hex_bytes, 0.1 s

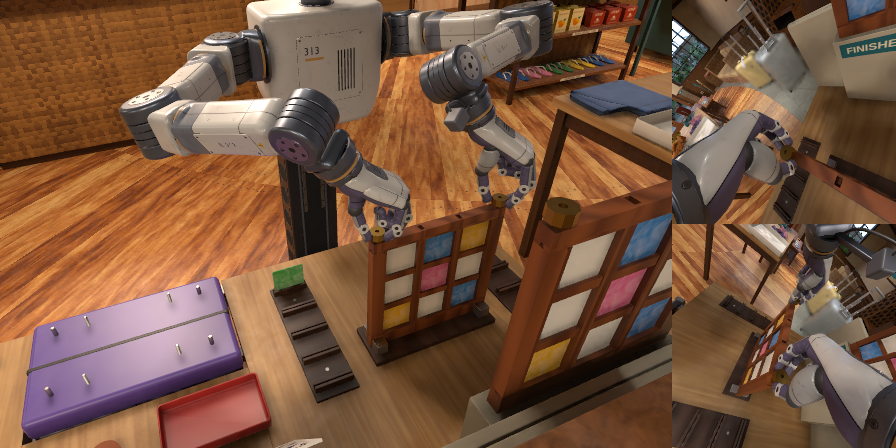R 52 443 567, 0 100 0, 97 0 24, 15, tips 14 31 124, 25 62 125, 6 60 125, -10 40 61, -21 40 55. L 264 444 656, 0 100 0, -96 0 27, 21, tips 15 -28 125, 24 -64 125, 6 -64 125, -10 -40 66, -21 -39 60. Base. Camera 719, -2 60 80, 100 3 0

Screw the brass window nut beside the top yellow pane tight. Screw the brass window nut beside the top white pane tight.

800800800801801855FF58008008008008008008008008008008008008008008008008008008007F286CD8680D7987E97F57ED7EC80483A7E88008008007FC7FF7F3800800800
